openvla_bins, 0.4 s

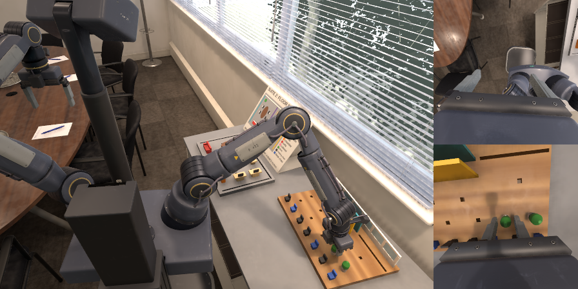R 426 368 973, 22 74 64, 22 60 -77, 36. L -549 -139 912, 2 79 62, 100 -6 5, 110. Base. Camera 958, -2 -79 -62

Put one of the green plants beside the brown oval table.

128 133 132 128 128 128 84 128 128 128 128 128 128 255 128 128 128
